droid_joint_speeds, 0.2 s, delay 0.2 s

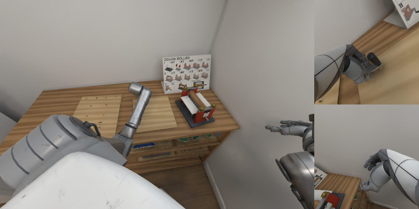R joints 27 35 -30 140 6 -101 111, 587 -186 308, 50 50 -70, 70 -71 -1, 50, tips 13 18 134, 25 84 135, 6 84 136, -11 84 132. L joints 14 13 20 95 -8 -79 27, 574 541 36, 0 0 -100, -72 -70 0, 16, tips 16 -34 134, 26 -65 136, 7 -66 135, -11 -43 67. Torso joints 850. Base. Head 36 47. Camera 119 48 689, 55 40 -73, 59 -81 0

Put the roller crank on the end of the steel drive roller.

[0.00, 0.00, 0.00, 0.00, 0.00, 0.00, 0.00, 0.52, 0.000, 0.000, 0.000, 0.000, 0.000, 0.000, 0.000, 0.000, 0.000, 0.000, 0.000, 0.000, 0.02, 0.00, 0.00, 0.04, 0.00, -0.05, -0.01, 0.99, 0.000, 0.000, 0.000, 0.000, 0.000, 0.000, 0.000, 0.000, 0.000, 0.000, -0.003, -0.010, 0.000, 0.000, 0.000, 0.00, 0.00, 0.00]
